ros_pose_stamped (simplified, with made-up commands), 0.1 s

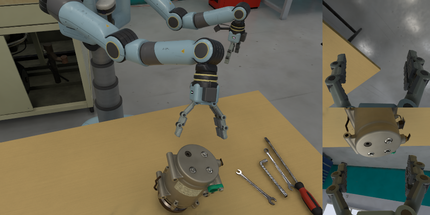R 715 -448 289, 20 -52 -83, 80 58 -17, 104. L 614 241 158, -3 0 -100, 0 100 0, 104. Camera 851 -938 824, -35 67 -65, 88 47 1
right_pose: {position: {x: 0.7150, y: -0.4478, z: 0.2886}, orientation: {x: 0.412, y: 0.863, z: -0.199, w: 0.213}}
right_gripper: {position: 0.1040}
left_pose: {position: {x: 0.6137, y: 0.2405, z: 0.1580}, orientation: {x: 0.000, y: -1.000, z: 0.001, w: 0.013}}
left_gripper: {position: 0.1040}

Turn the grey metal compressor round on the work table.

right_pose: {position: {x: 0.7144, y: -0.4475, z: 0.2823}, orientation: {x: 0.413, y: 0.863, z: -0.200, w: 0.213}}
left_pose: {position: {x: 0.6133, y: 0.2411, z: 0.1491}, orientation: {x: 0.000, y: -1.000, z: 0.002, w: 0.013}}
